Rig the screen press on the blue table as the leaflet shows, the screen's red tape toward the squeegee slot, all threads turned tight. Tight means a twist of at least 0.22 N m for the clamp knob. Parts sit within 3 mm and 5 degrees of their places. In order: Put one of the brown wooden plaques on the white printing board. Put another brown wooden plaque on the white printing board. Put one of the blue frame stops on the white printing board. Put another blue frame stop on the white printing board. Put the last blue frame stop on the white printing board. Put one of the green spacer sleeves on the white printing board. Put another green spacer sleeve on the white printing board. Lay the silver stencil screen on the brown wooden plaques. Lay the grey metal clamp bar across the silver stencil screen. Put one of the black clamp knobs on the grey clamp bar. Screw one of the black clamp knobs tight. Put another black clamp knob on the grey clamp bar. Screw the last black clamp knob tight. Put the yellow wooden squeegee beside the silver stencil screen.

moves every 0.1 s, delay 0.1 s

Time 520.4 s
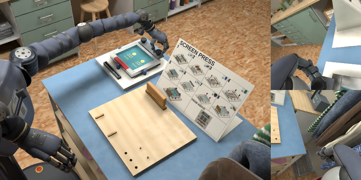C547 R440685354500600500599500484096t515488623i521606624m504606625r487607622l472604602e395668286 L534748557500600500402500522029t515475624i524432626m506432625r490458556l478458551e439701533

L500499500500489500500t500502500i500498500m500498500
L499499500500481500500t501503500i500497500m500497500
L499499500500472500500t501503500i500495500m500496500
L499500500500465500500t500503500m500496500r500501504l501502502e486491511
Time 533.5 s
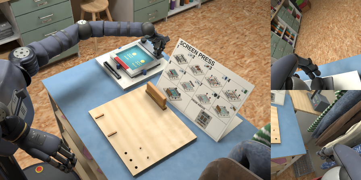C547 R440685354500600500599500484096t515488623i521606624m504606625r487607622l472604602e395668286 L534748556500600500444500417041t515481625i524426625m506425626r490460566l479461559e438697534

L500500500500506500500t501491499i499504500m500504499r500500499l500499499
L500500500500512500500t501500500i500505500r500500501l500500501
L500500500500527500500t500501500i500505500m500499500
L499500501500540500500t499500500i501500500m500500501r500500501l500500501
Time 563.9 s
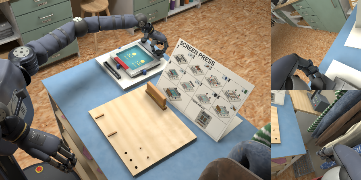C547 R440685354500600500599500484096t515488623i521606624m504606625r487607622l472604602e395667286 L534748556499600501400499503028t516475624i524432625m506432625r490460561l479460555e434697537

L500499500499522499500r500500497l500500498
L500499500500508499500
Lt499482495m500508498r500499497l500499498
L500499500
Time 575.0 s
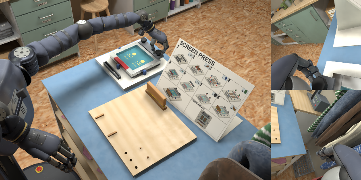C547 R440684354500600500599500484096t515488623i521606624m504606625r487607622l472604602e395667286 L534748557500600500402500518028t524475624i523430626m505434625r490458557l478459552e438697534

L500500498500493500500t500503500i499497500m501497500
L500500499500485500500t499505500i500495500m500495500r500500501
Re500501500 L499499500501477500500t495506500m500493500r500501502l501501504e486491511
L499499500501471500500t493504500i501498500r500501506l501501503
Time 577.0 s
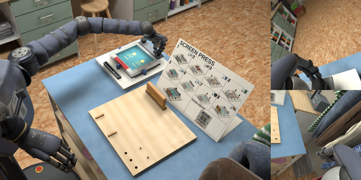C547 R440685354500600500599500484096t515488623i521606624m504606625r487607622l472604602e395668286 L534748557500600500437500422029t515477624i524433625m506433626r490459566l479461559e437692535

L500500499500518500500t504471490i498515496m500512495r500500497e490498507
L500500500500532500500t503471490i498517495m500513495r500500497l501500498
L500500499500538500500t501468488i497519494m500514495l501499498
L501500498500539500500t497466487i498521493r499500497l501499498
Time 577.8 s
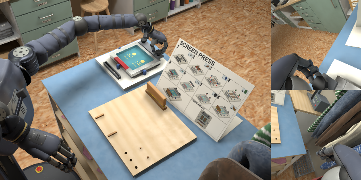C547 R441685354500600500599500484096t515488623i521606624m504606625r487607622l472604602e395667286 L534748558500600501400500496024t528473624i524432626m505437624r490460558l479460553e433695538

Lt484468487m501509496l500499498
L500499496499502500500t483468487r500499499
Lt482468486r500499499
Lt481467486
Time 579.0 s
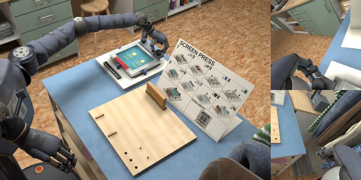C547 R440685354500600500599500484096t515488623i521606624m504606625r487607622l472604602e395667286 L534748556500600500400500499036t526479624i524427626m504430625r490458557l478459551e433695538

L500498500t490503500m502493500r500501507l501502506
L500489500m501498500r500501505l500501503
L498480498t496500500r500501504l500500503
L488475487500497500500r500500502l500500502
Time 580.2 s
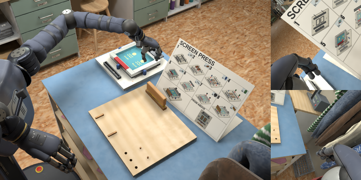C547 R440685354500600500599500484096t515488623i521606624m504606625r487607622l472604602e395668286 L520733517501600500404501471043t516482624i524424625m506424625r490460566l478460559e423689544

L501503443499489501500
L505507444499489501500
L508509447500489500500
L512512454500490500500
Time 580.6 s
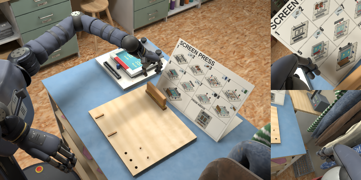C547 R440684354500600500599500484096t515488623i521606624m504606625r487607622l472604602e395668286 L521735495500600500409500458043t516482624i524424625m506424625r490460566l478460559e433688538

L514513464500491501500
L512512477500493501500
L508510488500496500500
L504506496
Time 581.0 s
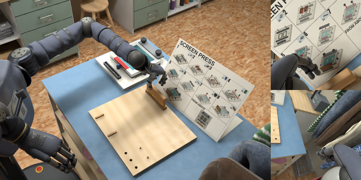C547 R441685354500600500599500484096t515488623i521606624m504606625r487607622l472604602e395668286 L527740481500600500415500447043t516482624i524424625m506424625r490460566l478460559e447689525

L501502499
hold
L500500500500499500500
hold
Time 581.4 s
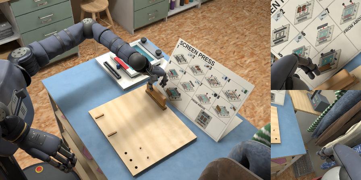C547 R440685354500600500599500484096t515488623i521606624m504606625r487607622l472604602e395668286 L527741481500600500416500446043t516482624i524424625m506424625r490460566l478460559e448689525

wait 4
L500499501
hold
hold
L499500500
hold
L500503500t499492500i499508500m500508500
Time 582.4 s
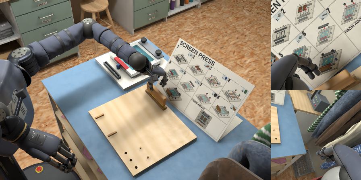C547 R440685354500600500599500484096t515488623i521606624m504606625r487607622l472604602e395668286 L527741481500600500416500446043t516482624i524424625m506424625r490460566l478460559e448689525

L500507500t499488500i499511500m500511500
L499511500i500511500m500511500e499500501
L499514500t500490500i500511500m500511500
L499514500t500492500i500504500m500504500
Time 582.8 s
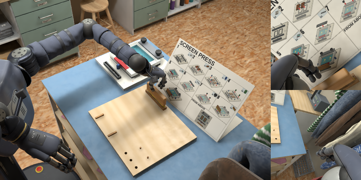C547 R440685354500600500599500484096t515488623i521606624m504606625r487607622l472604602e395668286 L527744481500600500416500446024t515472624i524434625m506434625r490460566l478460559e448689525

L499513500t500501500i500505500m500504500
L500509500t501495498i499502499m500502499r500500499
L500505500t502487495i499507497m500506497r500500497l501500498
Lt503479493i498508497m500508496
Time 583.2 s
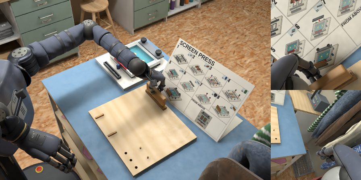C547 R440685354500600500599500484096t515488623i521606624m504606625r487607622l472604602e395668286 L526749481500600500416500446017t515470624i524439625m506439625r490460565l478460559e448691525

Lr500500497l501500497
Lt502481494i499510497m499509496r500500497
Li499510497l500500498
Lr500500497l500500498
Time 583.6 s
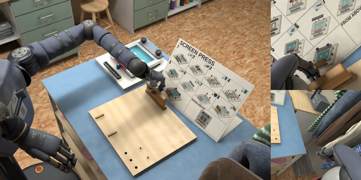C547 R440685354500600500599500484096t515488623i521606624m504606625r487607622l472604602e395668286 L526749481500600500416500446015t515469624i524439625m506439625r490460562l479460556e448691525

Lr500500497l500500498
L500499500
L500495500r500499498l500499498
L500488500
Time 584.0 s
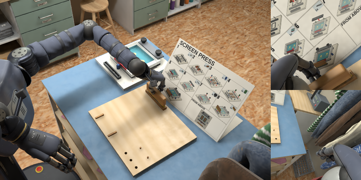C547 R440685354500600500599500484096t515488623i521606624m504606625r487607622l472604602e395668286 L526748481500600500416500446015t515469624i524439625m506439625r491460558l479460553e448691525

L500480500
L494477506r499499499l500499498
L483478517499500501500
L472483527499500503500
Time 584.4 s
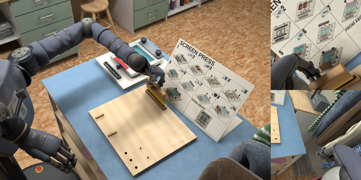C547 R441685354500600500599500484096t515488623i521606624m504606625r487607622l472604602e395668286 L525741483500600500416500446015t515469624i524439625m506439625r490459557l478459552e447689526

L466489535498500504500r500499499
L463494538498499505500e463499528
L462496538499499505500e461501526
L462497537499500506500e459504524
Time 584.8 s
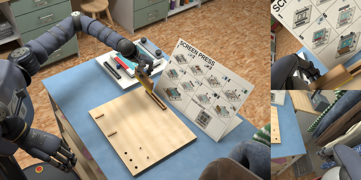C547 R440685354500600500599500484096t515488623i521606624m504606625r487607622l472604602e395668286 L508736500493600498417493445015t515469624i524439625m506439625r490458556l478459551e428689541

L462499537498500506500
L462500538498499506500
L462500539498499506500
L462501538498499506500
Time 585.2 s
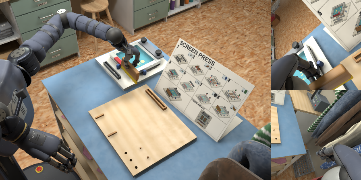C547 R440685354500600500599500484096t515488623i521606624m504606625r487607622l472604602e395668286 L493736515486599495418485445015t515469624i524439625m506439625r490458556l478459551e414691548

L463502537499499506500
L466504534499500506500
L471505530498500505500
L478506522499499504500
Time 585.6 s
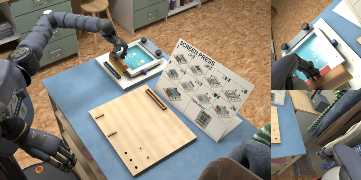C547 R440685354500600500599500484096t515488623i521606624m504606625r487607622l472604602e395668286 L476738532477597492420477445015t515469624i524439625m506439625r490458556l478459551e393695553

L487508513
L494507506500500502500
hold
hold
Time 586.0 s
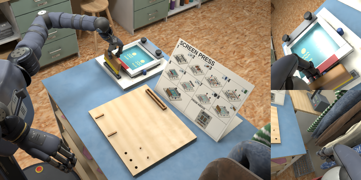C547 R440685354500600500599500484096t515488623i521606624m504606625r487607622l472604602e395668286 L472740536474596492421474444015t515469624i524439625m506439625r490458556l478459551e389696553

hold
hold
L500503500499500500500
L500506501498499501500
L500506501
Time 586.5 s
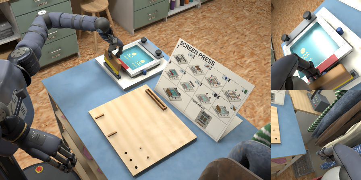C547 R440685354500600500599500484096t515488623i521606624m504606625r487607622l472604602e395668286 L472742536474596490422473444015t515469624i524439625m506439625r490458556l478459551e389696553

L501505500
L502504501
L504502502500500499500
L503501499502500497500
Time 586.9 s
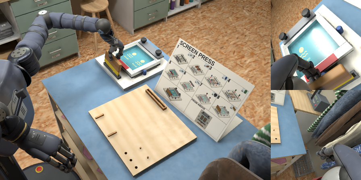C547 R440685354500600500599500484096t515488623i521606624m504606625r487607622l472604602e395668286 L474744537474596490422473444015t515469624i524439625m506439625r490458556l478459551e390696553

L500501495503500495500
L497501492504500493500e490507499
L496501492504500492500e487507500
L495502494503500490500
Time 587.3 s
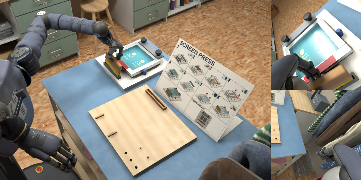C547 R440684354500600500599500484096t515488623i521606624m504606625r487607622l472604602e395668286 L473744535481598494420482443015t514469624i524439625m506439625r490458556l478459551e387697553

L493503497503500490500
L492503498502500490500
L493503498501500491500
L495502499501500495500
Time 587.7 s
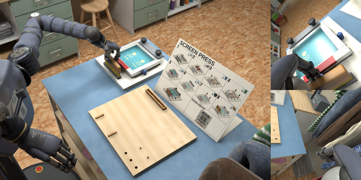C547 R440685354500600500599500484096t515488623i521606624m504606625r487607622l472604602e395668286 L471745533496600498418496443015t514469624i524439625m506439625r490458556l478459551e379699553

hold
hold
hold
hold
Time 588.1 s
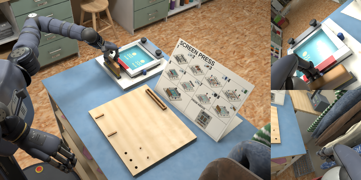C547 R440685354500600500599500484096t515488623i521606624m504606625r487607622l472604602e395668286 L470746533499600499418498443015t514469624i524439625m506439625r490458556l478459551e375700552

L500502500
L500504500
L499505500
L499504501
hold
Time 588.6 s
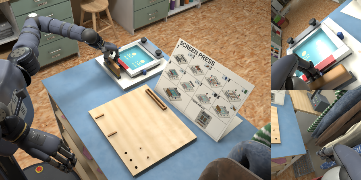C547 R440685354500600500599500484096t515488623i521606624m504606625r487607622l472604602e395668286 L470747533499600499418498443015t514469624i524439625m506439625r490458556l478459551e375699552

hold
L500501500
hold
Lt502486496i499508498m500506498r500499500
Lt500495499i500503499m500502499
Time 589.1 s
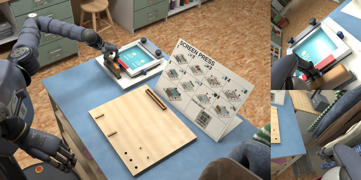C547 R440685354500600500599500484096t515488623i521606624m504606625r487607622l472604602e395668286 L470748534499600499418498443015t515469624i524439625m506439625r490458556l478459551e375699552

Lt500501500i500499500m500499500r500501500
L500500500t500502500i500498500m500498500r500501500
L500498500t500503500i500496500m500497500
L500491500t500504500i500496500m500496500
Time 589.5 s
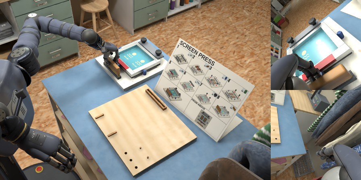C547 R440685354500600500599500484096t515488623i521606624m504606625r487607622l472604602e395668286 L470748534499600499418498443019t514471624i524437625m506437625r490458556l478459551e375699552

L500481500t500512500i500487500m500488500r500500503l500500503
L498470500t500519500i500480500m500480500r500501504l500501503
L497462501r500501508l501502506
L494457503t501510500m500489500l500501504e503504500
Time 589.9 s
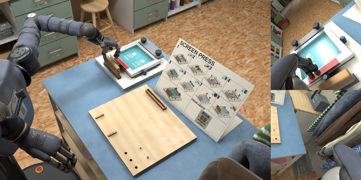C547 R440685354500600500599500484096t515488623i521606624m504606625r487607622l472604602e395668286 L469735534499600499418499443055t514488624i524418625m506418625r490459561l478460554e375699552

L490455505l500500503e502505500
L484457508r500500502l500500502e496505500
L479462511e493505499
L476474512
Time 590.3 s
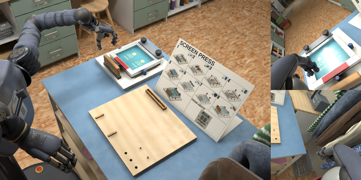C547 R440685354500600500599500484096t515488623i521606624m504606625r487607622l472604602e395668286 L463717537499600499418499443062t515492624i524415625m506415625r490460565l478460558e374702552

L476487512r500500501l500500501
L481498509
L488504506
L495504502
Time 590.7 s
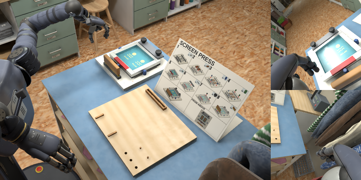C547 R440684354500600500599500484096t515488623i521606624m504606625r487607622l472604602e395668286 L455714541499600499418499443062t515492624i524415625m506415625r490460566l478460559e369704551

Ll501501501
L500500500
hold
hold
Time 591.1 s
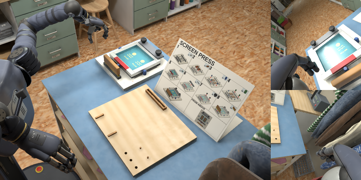C547 R440685354500600500599500484096t515488623i521606624m504606625r487607622l472604602e395668286 L454715541499600499418498443062t515492624i524415625m506415625r490460566l479461560e367704550

hold
hold
hold
hold
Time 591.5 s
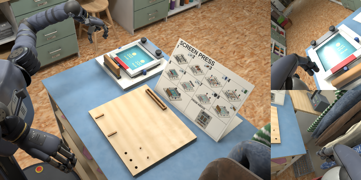C547 R440685354500600500599500484096t515488623i521606624m504606625r487607622l472604602e395668286 L454715542499600499418498443062t515492624i524415625m506415625r490460566l479461560e367704550

hold
hold
hold
hold
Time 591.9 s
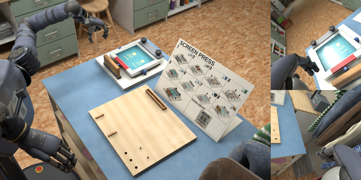C547 R440685354500600500599500484096t515488623i521606624m504606625r487607622l472604602e395668286 L454715542499600499418498443062t515492624i524415625m506415625r490460566l479461560e367704550

done
